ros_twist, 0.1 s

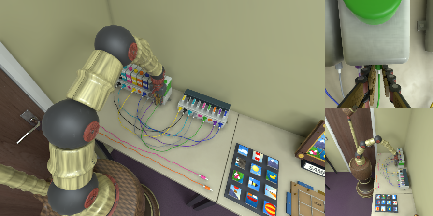R 661 44 877, 8 -1 -100, 0 -100 1, 13. Base. Camera 60 -253 1708, 54 25 -80, 44 -90 2

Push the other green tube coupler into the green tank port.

twist: {linear: {x: 0.016, y: -0.002, z: -0.001}, angular: {x: 0.00, y: 0.00, z: 0.00}}
gripper: {position: 0.000}
cmd_vel: {linear: {x: -0.003, y: 0.000}, angular: {z: 0.00}}
